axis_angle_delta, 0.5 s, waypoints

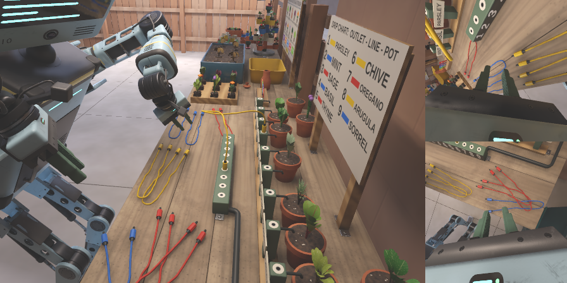R 403 -344 1066, 38 25 -89, 55 -83 1, 27. L 502 143 927, 33 47 -82, -73 -41 -54, 27. Base. Camera 691 -724 1370, -9 86 -50, 99 11 2

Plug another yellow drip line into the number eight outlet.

right position: 0.0 0.0 0.0
left position: -4.7 -0.4 -4.9; rotation: 0.48 0.76 -0.44 32.5
base: 0.0 0.0 0.0
